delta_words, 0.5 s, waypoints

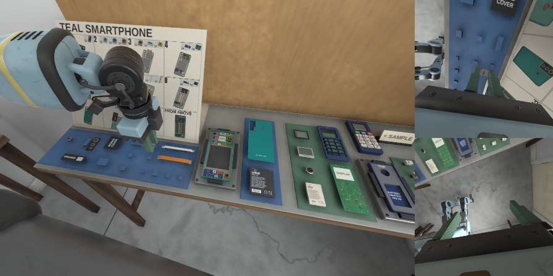R 433 129 -49, 0 100 0, 96 0 -28, 110. L -153 371 291, -1 100 0, 18 0 98, 20. Base. Head 16 50. Camera 415, 0 77 64, 100 0 0

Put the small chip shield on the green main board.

R right 0 tipaway 0 L right 157 down 1 away 9 ccw 1 close 2 B500500500
